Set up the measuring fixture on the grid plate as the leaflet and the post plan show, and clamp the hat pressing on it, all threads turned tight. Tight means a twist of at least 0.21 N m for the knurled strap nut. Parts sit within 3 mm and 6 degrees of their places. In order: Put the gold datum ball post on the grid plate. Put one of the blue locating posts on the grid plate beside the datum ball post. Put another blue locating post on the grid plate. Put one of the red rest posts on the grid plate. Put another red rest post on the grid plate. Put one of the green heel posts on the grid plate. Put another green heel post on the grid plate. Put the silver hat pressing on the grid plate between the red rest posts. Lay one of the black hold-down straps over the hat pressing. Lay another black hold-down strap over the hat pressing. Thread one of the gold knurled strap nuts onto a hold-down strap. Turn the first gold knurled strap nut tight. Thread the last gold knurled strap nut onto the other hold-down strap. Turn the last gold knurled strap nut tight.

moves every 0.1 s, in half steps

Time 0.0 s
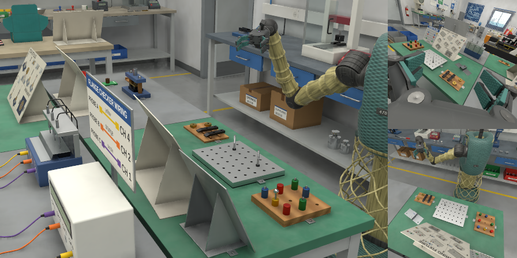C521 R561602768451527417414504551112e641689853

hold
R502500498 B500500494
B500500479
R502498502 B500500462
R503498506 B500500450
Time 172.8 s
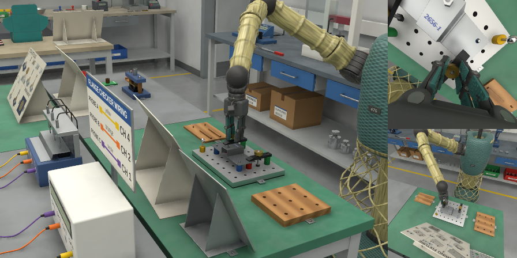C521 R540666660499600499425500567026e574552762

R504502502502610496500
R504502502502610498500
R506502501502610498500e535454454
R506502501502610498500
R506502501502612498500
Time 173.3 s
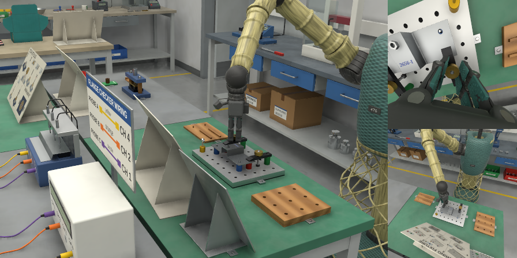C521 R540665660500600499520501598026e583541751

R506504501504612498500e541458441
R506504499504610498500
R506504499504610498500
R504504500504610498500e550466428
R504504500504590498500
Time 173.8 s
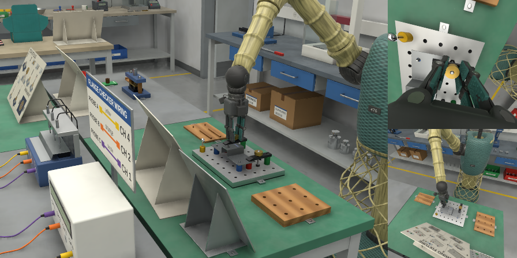C521 R540665660500600499594501534026e594530736

R504504500504546498500
hold
hold
R500500500500500500500
hold
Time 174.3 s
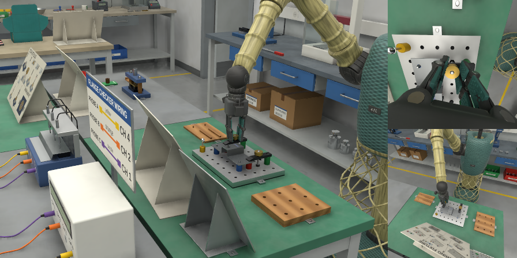C521 R540665660500600499598501522026e597528731

hold
hold
R500500500500500500510
hold
hold
hold
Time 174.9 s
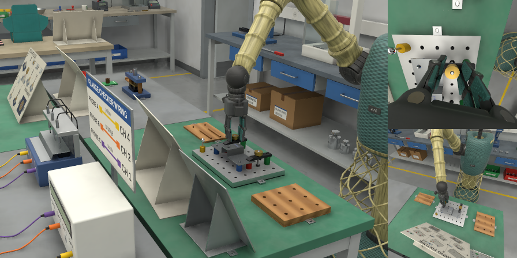C521 R540665660500600499598501522037e597528731

R502498498500498500500
R502500498502464500500
R504502500500416500500
R502502500498390498500
R500500502498384500500e451540564
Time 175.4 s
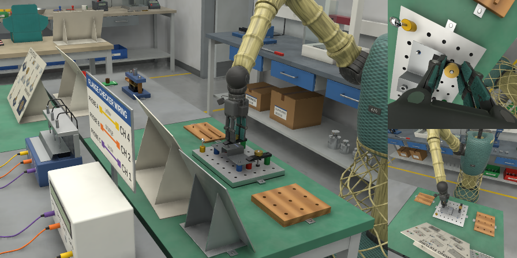C521 R540666660500600500574500568037e590533741

R500500500498382500500
R504498498498382500500
R500498498498384500500e460544551
R498500500498386500500
R502500498498386502500
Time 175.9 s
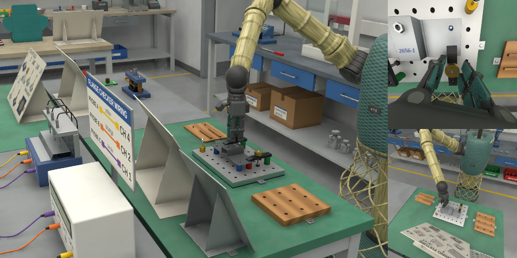C521 R540665660501600500472500596037e579545756

R502500500498388502500
R500498500498390500500
R500498500498392500500e477540529
R500500500500392500500
R502498500500392500500
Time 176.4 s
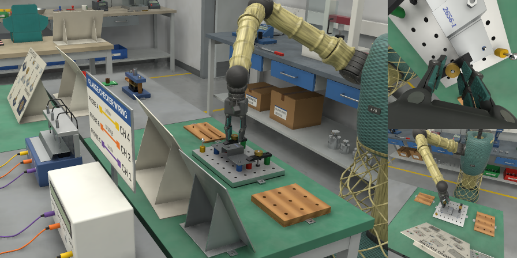C521 R540665660500600500403500524037e572557765

R502500500498394500500
R500500500498394500500
R500500500498394502500
R500498498498394502500
R502498498500396500500
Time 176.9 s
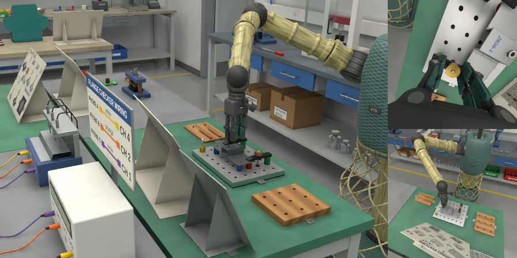C521 R540665660500600500428500430037e567567771

R500500500500398500500
R500500500500398500500
R500500500500398502500
R500498500498398502500
R502500500498398500500
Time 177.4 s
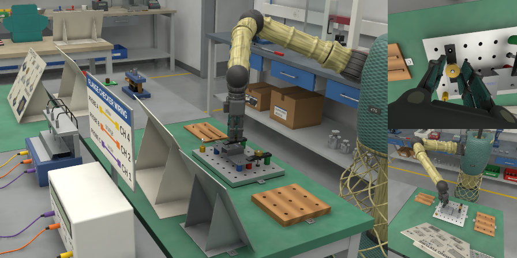C521 R540665660500600500517500402037e564575774

R502498500500398500500
R500500500500400502463
R500500498500428500500
R502498498500470500500
hold
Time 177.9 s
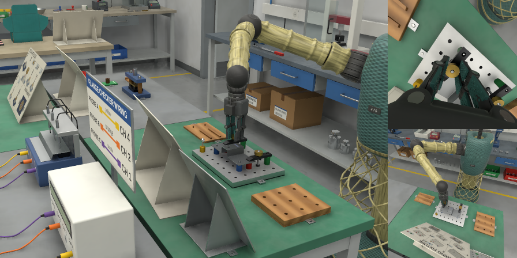C521 R540665660500600500577500437025e563580775

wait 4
R500496502
hold
hold
R502496502500544500500
R502496502500590500500
R502496502500606498500
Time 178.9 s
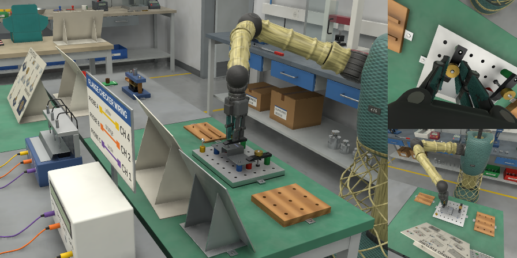C521 R540665660500600500553500415025e563578775

R502496502500604498500
R502496502502606498500e513464488
R502496502502608498500
R502496502502606498500
R502496502502606498500
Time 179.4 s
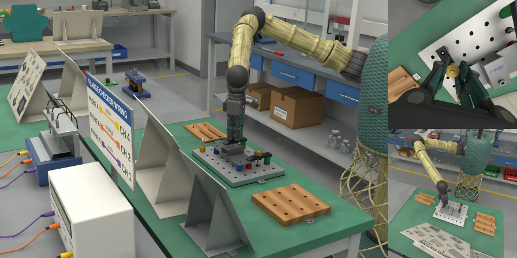C521 R540665660500600500458500409025e566570772

R502496502502606498500
R502496502502606498500
R502496502502606498500
R502496502504606498500
R504496502504608498500
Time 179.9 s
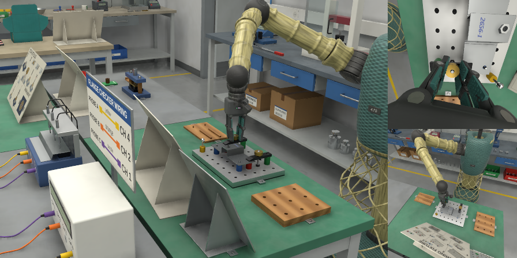C521 R540665660500600499401500485025e570561768

R504496502502610498500
R504496502502612498500
R504498502502610498500
R504498502502610498500e528454464
R504498502502612496500
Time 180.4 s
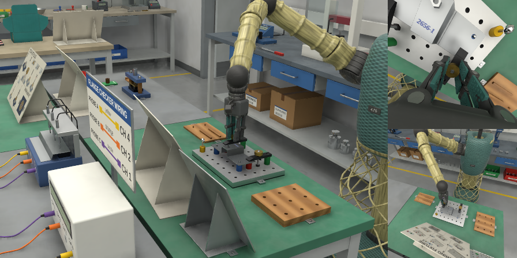C521 R540665660499600499437500577025e576550761

R504498502503612496500
R504498502504612498500
R504498502502614498500e538450449
R504498502502612498500
R504498502504612498500
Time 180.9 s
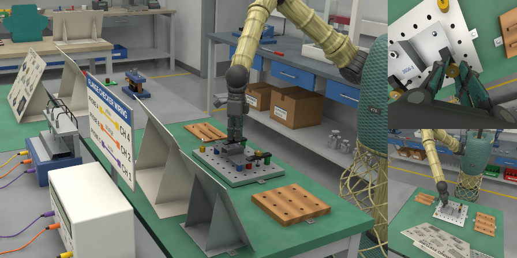C521 R540665660500600499536501593025e584538749

R504500502504610498500
R504500502504612498500
R504500502504612498500e552464427
R504500502504592498500
R504500502504548498500
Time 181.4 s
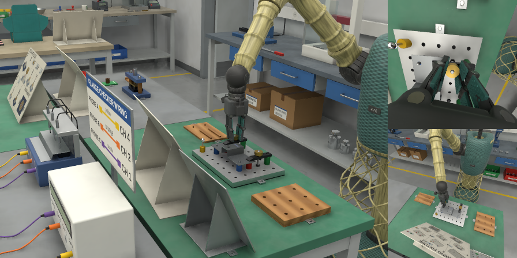C521 R540665660499600498597501523025e596529734

hold
hold
R500498500500500500500
hold
hold
hold
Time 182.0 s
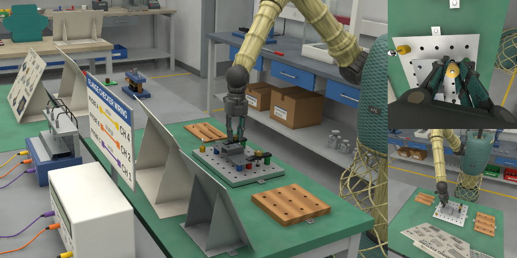C521 R540665660499600499599501517025e597528732

R502498500500500500511
hold
hold
R500500500
R500500500500498500500
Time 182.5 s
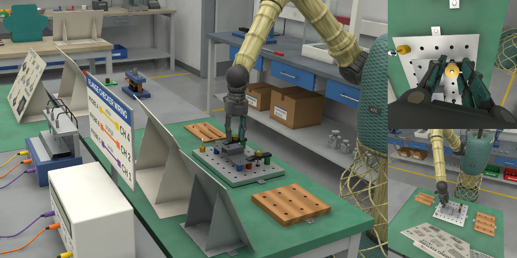C521 R540665660499600499599501517036e597528732

R502500500502466500500
R504500502502418500500
R502500502500390500500
R500500502498382500500e452540566
R500498500498382500500
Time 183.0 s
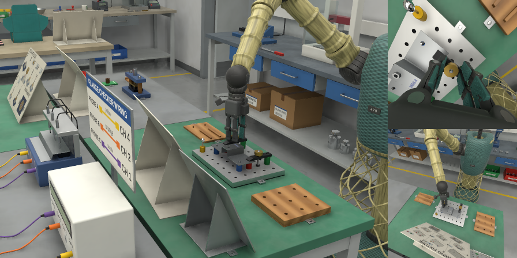C521 R540665660500600500552500585036e588535744

R502498498498382500500
R500500498498384500500e458546551
R498500500498386500500
R500498498498388500500
R502498500498388502500
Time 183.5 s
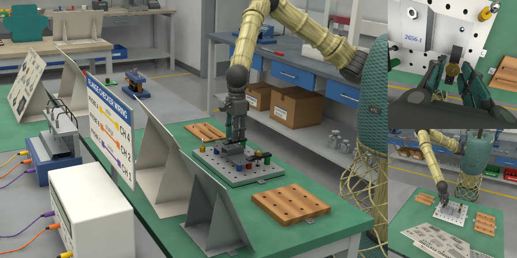C521 R540665660500600500448500586036e577548759

R502498500498390502500
R502500500500392500500e477540527
R500500498500392500500
R500500498498394500500
R500500500498392500500
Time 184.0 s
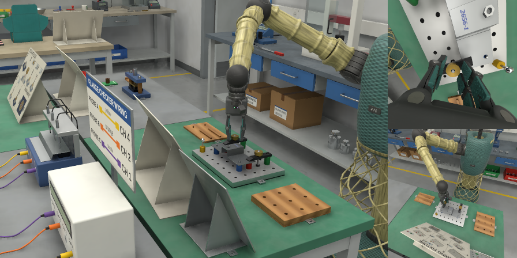C521 R540665660500600500400500500036e570559767

R500498502498394500500
R502500500500394500500
R502500500500394502500
R500500498498396502500
R500500500498398500500
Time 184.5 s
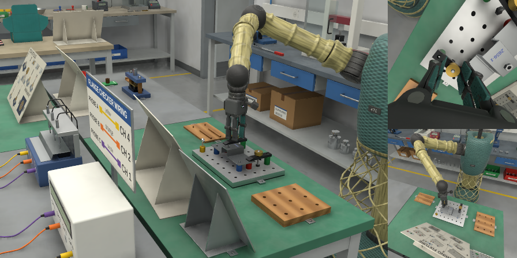C521 R540665660500600500447500416036e566569772

R500498500500400500500
R500498498500400500500
R502498498500398500500
R500500500498396502500
R500500500498396502500
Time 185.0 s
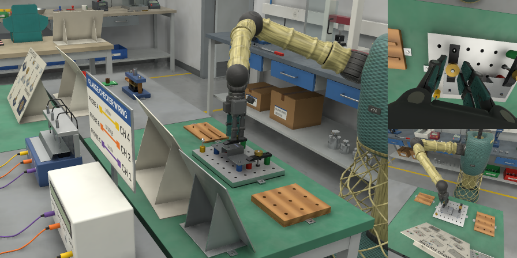C521 R540664660500600500539500408036e564577775

R502500500500400500464
R502500500500428500500
hold
R502498502500494500500
hold
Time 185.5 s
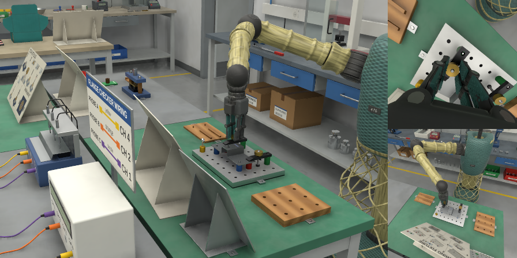C521 R540665660500600500574500433025e563580776

hold
R502500502500546500500
R502500502502590500500
R502500502502604498500
R502500502502606498500e511468489
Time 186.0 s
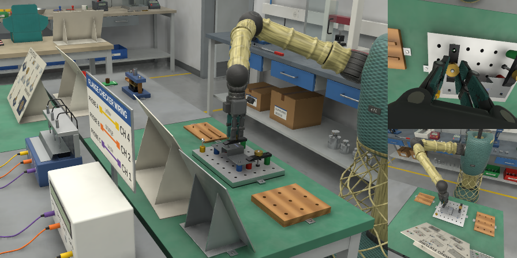C521 R540665660500600500521500402025e564577775

R502500502502608498500
R502500502502608498500
R502500502502606498500
R502500502502608498500
R502500502502608498500
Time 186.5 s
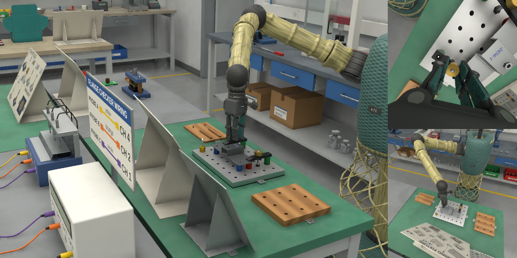C521 R540665660500600499429499429025e567569772

R502500502504608498500
R502500502504608498500
R504500502502608498500
R504500502502608498500
R504500502502610498500
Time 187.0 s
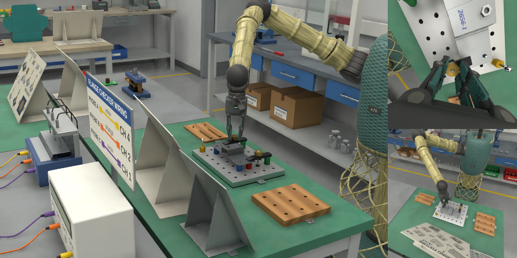C521 R540665660499600499402500521025e570560768

R504500502504612498500e522456469
R504500502503612496500
R504502502502612498500
R504502502502614498500e530454462
R504502502502612498500
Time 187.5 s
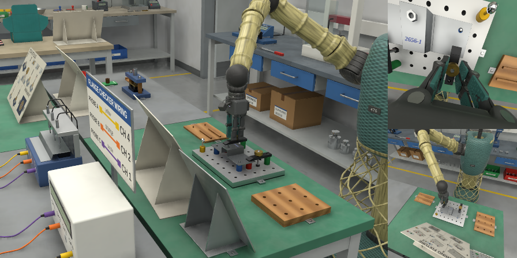C521 R540664660500600499470501595025e577548759

R504502502502612498500
R504502502504612498500
R504502502504612498500e539454443
R504502502504612498500
R504502502504614498500
